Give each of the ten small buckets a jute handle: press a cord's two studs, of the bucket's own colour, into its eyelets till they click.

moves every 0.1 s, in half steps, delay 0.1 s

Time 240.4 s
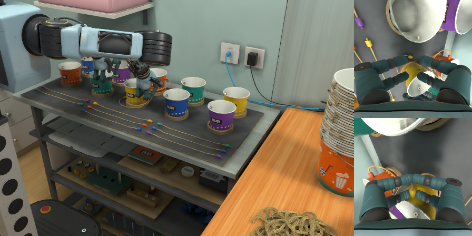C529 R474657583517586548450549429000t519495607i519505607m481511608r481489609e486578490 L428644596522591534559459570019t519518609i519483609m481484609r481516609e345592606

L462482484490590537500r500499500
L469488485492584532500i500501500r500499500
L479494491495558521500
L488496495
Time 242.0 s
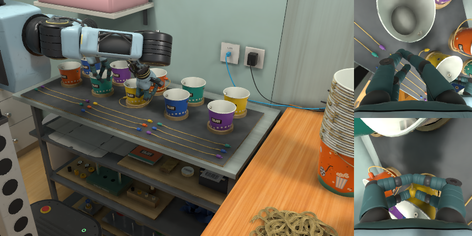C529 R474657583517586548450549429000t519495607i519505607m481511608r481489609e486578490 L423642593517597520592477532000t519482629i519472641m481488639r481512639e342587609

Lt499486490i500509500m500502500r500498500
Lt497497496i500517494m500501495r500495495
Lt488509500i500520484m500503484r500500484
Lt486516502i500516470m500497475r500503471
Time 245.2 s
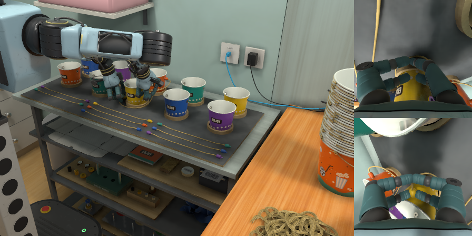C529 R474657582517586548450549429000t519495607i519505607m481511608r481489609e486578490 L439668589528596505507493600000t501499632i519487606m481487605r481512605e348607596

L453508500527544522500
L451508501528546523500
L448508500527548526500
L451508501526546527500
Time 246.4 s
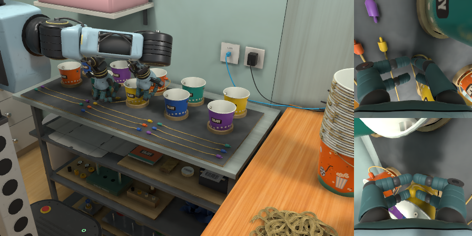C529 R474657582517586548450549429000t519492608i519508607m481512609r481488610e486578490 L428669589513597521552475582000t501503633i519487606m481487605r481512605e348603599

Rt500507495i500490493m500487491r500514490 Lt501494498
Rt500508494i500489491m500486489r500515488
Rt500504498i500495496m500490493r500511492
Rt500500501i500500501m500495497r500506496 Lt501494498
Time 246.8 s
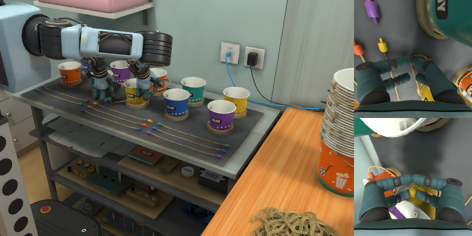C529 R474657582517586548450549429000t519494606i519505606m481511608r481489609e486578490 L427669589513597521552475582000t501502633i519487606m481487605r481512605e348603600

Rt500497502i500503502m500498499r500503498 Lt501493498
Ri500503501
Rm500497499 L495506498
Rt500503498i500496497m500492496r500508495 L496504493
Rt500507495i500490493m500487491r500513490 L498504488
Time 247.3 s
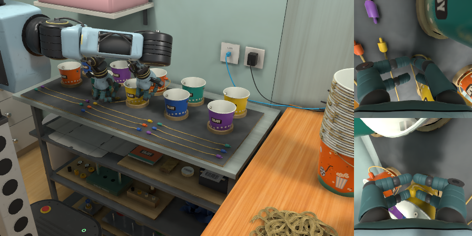C529 R474657582517586548450549429000t519491608i519508607m481512609r481488609e486578490 L428668589513597521552475582000t501501633i519487606m481487605r481512605e348603599

Rt500508493i500489491m500486489r500515488 L501504481
Rt500505496i500493495m500488491r500513490 L501504472496498502500t502492497
Rt500501500i500498499m500493496r500508495 L502504465t501492496
Rt500498502i500503502m500497499r500504498 L500504462495496503500t500493497
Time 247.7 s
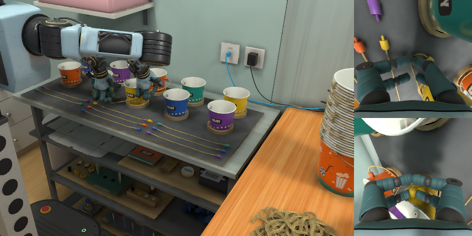C529 R474657583517586548450549429000t519494606i519505605m481511608r481489609e486578490 L428668588512597521552475582000t502501633i519487606m481487605r481512605e349603599

Rt500497501i500504502m500498499r500503498 L500504462494496501500t500495497
L499502469494496501500
Rt500501499i500499499m500495497r500506496 L499502476
Rt500506496i500493495m500490493r500511492 L497500486
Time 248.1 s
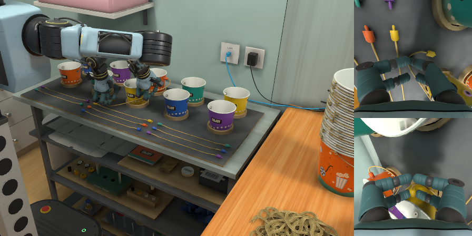C529 R474657582517586548450549429001t519491608i519508607m481512609r481488610e486578490 L428669582511598519550478584000t502496631i519487606m481487605r481512605e351604597

Rt500509494i500488491m500486489r500515488 L495494491497496499500t499499500
Ri500490493 L491478496495480496500t499500500
Rt500502499i500495497m500490494r500511493 L486458496492460489500t499502501
Rt500499501i500500501m500495498r500506497 L483438493486438482500t500504502
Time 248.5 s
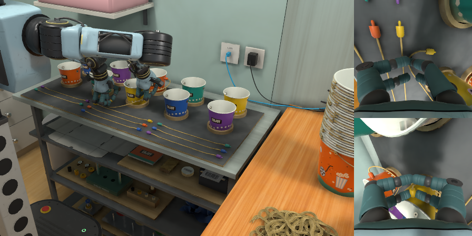C529 R474657582517586548450549429000t519495606i519505605m481511608r481489609e486578490 L428668580511598518547479586000t501495630i519487606m481487605r481512605e351604597

Rt500497502i500503502m500498499r500503499 L480426492483422477500
Rr500503498 L480428492482422478500t500503501
L483438493483430482500
Rt500503498i500496497m500492495r500508494 L488458495489452488500
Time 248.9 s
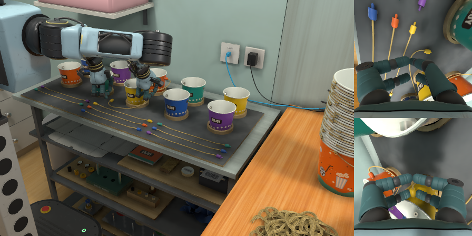C529 R474657582517586548450549429000t519492608i519507607m481512609r481488610e486578490 L426658579516598515512483598000t501499632i519487606m481487605r481512605e346605599

Rt500507495i500491493m500487491r500513490
Rt500508494i500489491m500485489r500515488
Rt500505497i500493495m500488491r500513491
Rt500501499i500498498m500492495r500508494
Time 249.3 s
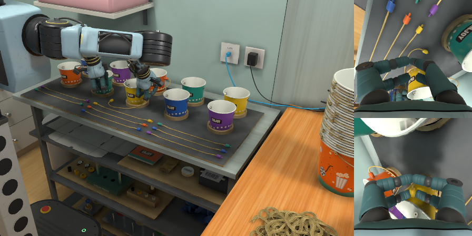C529 R474657582517586548450549429000t519494606i519505605m481511609r481489609e486578490 L425653579518597514490488599000t501500632i519487606m481487605r481512605e344606600

Rt500497502i500503502m500497499r500503498
Ri500504502m500498499
Rt500498501
Rt500501499i500499499m500495497r500506497
Rt500505496i500492495m500490493r500511493
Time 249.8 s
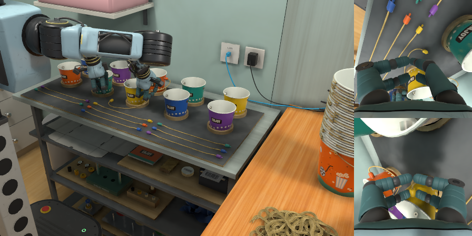C529 R474657582517586548450549429001t519491608i519508607m481512609r481488609e486578490 L425653579518597514490488599000t501500632i519487606m481487605r481512605e344606600

Rt500508494i500488491m500486489r500515488
Ri500490493m500486489r500515489
Rt500503499i500496498m500490494r500510493 Lt501503501i500498503m500498503r500502503
Rt500499501i500501501m500495497r500505497 Lt505519505i500488515m500488515r500512515
Rt500497502i500504502m500498499r500503499 Lt510540506i500468525m500468525r500532525
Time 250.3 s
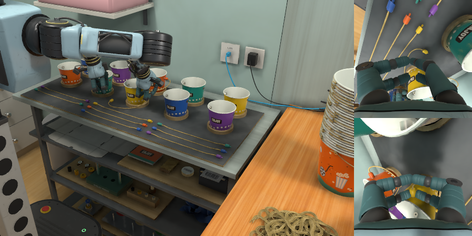C529 R474657582517586548450549429000t519494607i519505606m481511609r481489609e486578490 L425653579518597514490488599000t502502633i519486608m481486607r481514607e344606600

Rm500497499 Lt513553500i500457522m500457522r500543522
Ri500502501 Lt510545494i500462511m500462512r500538512
Rt500501500i500500501 Lt505528492i500473501m500474502r500526502
Ri500499500 Lt504513495i500486499m500486499r500514499
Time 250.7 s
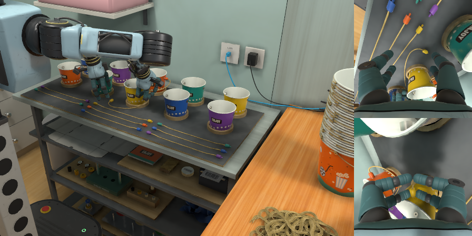C529 R474657582517586548450549429001t519491608i519508607m481512609r481488610e486578490 L425653579518597514490488599098t515558634i519444632m481444632r481556632e344606600

hold
Rt500501500i500499500
Rt500504498i500494497m500492495r500508495 L497500499498498501500t501488500i500512500m500512500r500488500
Rt500507495i500489492m500487490r500513490 L497500499496494500500m500512500
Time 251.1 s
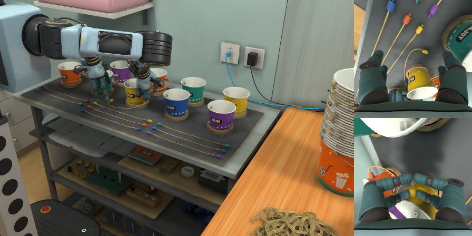C529 R474657582517586548450549429000t519493608i519507607m481512609r481488610e486578490 L425653579518598514490488599110t518563631i519436632m481437632r481563631e344606600

Rt500507494i500489491m500485489r500515488 L496500500494488501500t500488500i500511500m500511500r500489500
Rt500504497i500494495m500490493r500511492 L494498501492484502500t500489499i500510499m500510499r500490499
Rt500500499i500499499m500495497r500506496 L493498499491480505500t500488495i500510499m500511499r500489498
Rt500498501i500503501m500498498r500503498 L493498499489478506500t500488489i500511495m500511495r500489494
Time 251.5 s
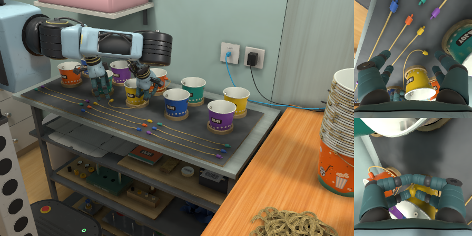C529 R474657582517586548450549429000t519494607i519505606m481511609r481489609e486578490 L424653579516598511483492598078t518545630i519451631m481451631r481548631e344606599

Rt500498501m500497498 L493500499488476507500t500483483i500512488m500513487r500486486
Rm500497499 L492500502488474507500t500486485i500517482m500517482r500484483
Rt500501499i500498499m500494497r500506497 L493500504488472507500t500490490i500514485m500514485r500487486
Rt500505497i500493495m500489493r500511493 L492500502488470507500t500491494i500510489m500510489r500490490
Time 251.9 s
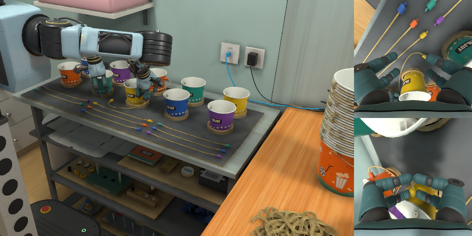C529 R474657582517586548450549429000t519492608i519508607m481512609r481488609e486578490 L423653579511599506470497595042t518528612i519469616m481470616r481530615e345607598

Rt500508494i500488491m500485489r500515489 L494500501487470509500t500491497i500508493m500508494r500492494
Rt500506496i500492494m500487491r500513490 L494500501487468509500t500490498i500508496m500508496r500492496
Rt500501499i500497498m500492495r500508495 L494500501487468509500t500495500i500509498m500509498r500491498
Rt500498501i500503501m500497498r500503498 L495500503489468508500t500497500i500501499m500500499r500500499
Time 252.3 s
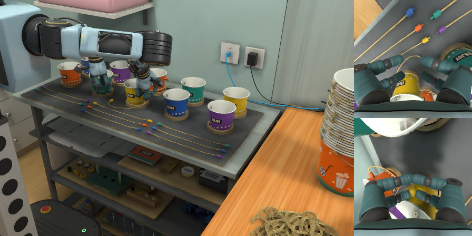C529 R474657582517586548450549429000t519494607i519505606m481511609r481489609e486578490 L422653579505600500454502589022t519517609i519479609m481479609r481521609e346608597

Rt500497502i500503502m500498499 L496502505490468510500t500496499i500503498m500502498r500497498
Rt500498501r500503498 L496502505491470509500t500499499i500501499m500501499r500499499
Rt500501499i500499499m500495497r500506497 L496502505491470509500t500499499i500505498m500505498r500495498
Rt500505496i500493495m500489493r500511493 L496502502491470509500t500501501i500504501m500504501r500496501
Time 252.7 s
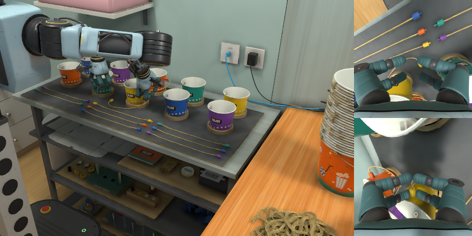C529 R474657582517586548450549429000t519492608i519508607m481512609r481488609e486578490 L422653580500600495439504579017t519515608i519481608m481481608r481518608e347609596

Rt500508494i500489491m500485489r500515489 L497502504491472509500t500499500i500501500m500501500r500499500
L497502504493472508500t500498499i500502499m500502499r500498499
Rt500503499i500496497m500490493r500510493 L497504504495476507500t500501501i500501501m500501501r500499501
Rt500499501i500501501m500495497r500506497 L499504503497476506500i500501501
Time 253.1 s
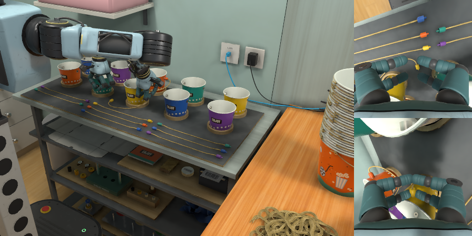C529 R474657582517586548450549429000t519494606i519505605m481511609r481489609e486578490 L422654580496600491428504569014t519514608i519484608m481484608r481516608e348609594

Rt500497502i500504502m500498499r500503498 L500504504498480505500
L500504504498482505500
Rm500497498 L500508504499484503500
Rt500503498i500495497m500492495r500508495 L502510504499486503500
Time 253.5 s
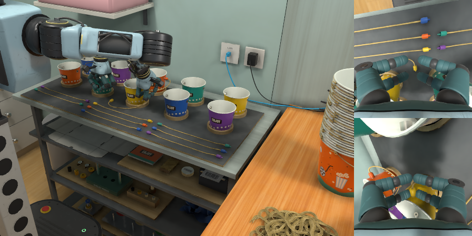C529 R474657582517586548450549429001t519492608i519508607m481512609r481488610e486578490 L422655581495599489421502562015t519516610i519484609m481484609r481515609e349609594

Rt500507495i500490493m500487490r500513490 L503516505501486502500
Rt500508494i500489491m500485488r500515488 L503520505501488502500
Rt500505497i500493495m500488491r500513491 L503526505503488501500
Rt500501499i500498499m500492495r500508494 L504530507500490500500
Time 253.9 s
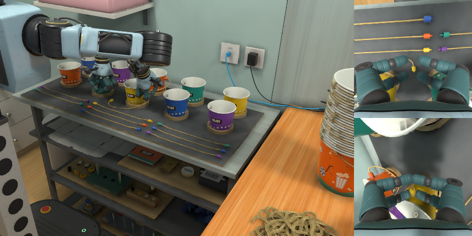C529 R474657582517586548450549429000t519494606i519505605m481511608r481489609e486578490 L423658582494599489416501555015t519516610i519484609m481484609r481515609e350610593

Rt500497502i500503502m500497499r500503498 L504534507500490500500
Ri500504502m500498499 L504534507500490500500
Rr500503498 L504534507502492499500
Rt500501499i500499499m500495497r500506497 L504532507502492499500
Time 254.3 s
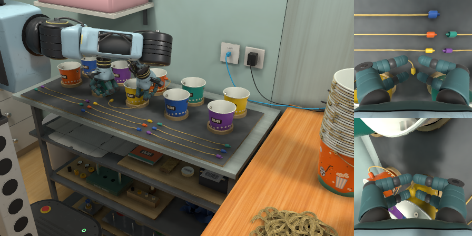C529 R474657582517586548450549429000t519492608i519508607m481512609r481488609e486578490 L424663583494599489414501550015t519516610i519484609m481484609r481515609e351611591

Rt500505496i500492495m500489493r500511493 L503528505
Rt500508494i500488491m500485489r500515489 L502522504500496500500
Ri500490493m500486489 L501514502
Rt500503498i500496497m500490493r500510492 L498506501500498500500
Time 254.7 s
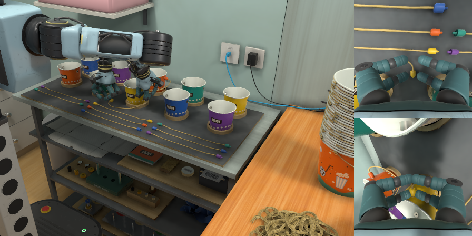C529 R474657582517586548450549429000t519494606i519505605m481511609r481489609e486578490 L425667584494599489412500548015t519516610i519484609m481484609r481515609e351611590

Rt500499501i500501501m500495497r500506497 L498502501
Rt500497502i500504502m500498499r500503498
hold
Ri500502501r500503498
Rt500503498i500496497m500492495r500508494
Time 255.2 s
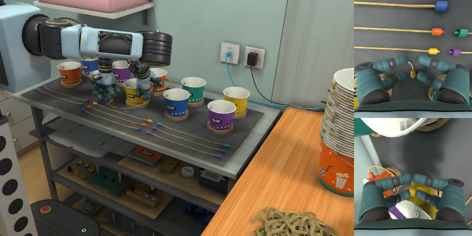C529 R474657582517586548450549429001t519491608i519508607m481512609r481488609e486578490 L425668584494599489412500548015t519516610i519484609m481484609r481515609e351612590

Rt500507495i500490493m500487491r500513490
Rt500508495i500489492m500486489r500515489
Rt500505497i500493495m500488491r500513491
Rt500501499i500498499m500493495r500508495
Rt500498501i500503502m500498498r500503498
Rt500497501i500504502m500498499r500503498 L497500499
Rt500498501 L497506499
Rt500501500i500499500m500495498r500506497 L497514499
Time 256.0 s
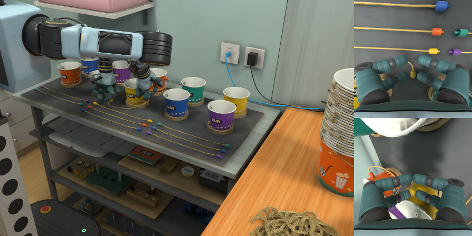C529 R474657582517586548450549429001t519491608i519508607m481512609r481488609e486578490 L425668584494599489412500548015t519516610i519484609m481484609r481515609e351612590

Rt500505497i500492495m500490493r500511493 L497524499
Rt500508494i500488491m500486489r500515488 L497530499500498500500
Rt500507495i500490492r500514489 L497528499
Rt500503498i500496497m500490494r500510493 L497524499
